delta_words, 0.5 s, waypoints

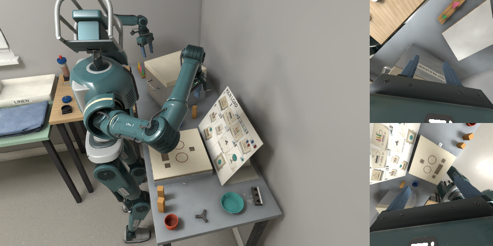R 13 616 774, -8 99 7, -60 1 -80, 110. L -242 808 1524, 10 99 -7, 57 1 82, 60. Base. Camera 1038, 0 69 73, 100 0 0

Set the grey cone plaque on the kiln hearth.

R right 61 down 21 near 77 tipaway 2 cw 26 tipleft 2 L left 49 down 92 away 53 tipnear 2 cw 25 tipright 3 close 23 B500500500
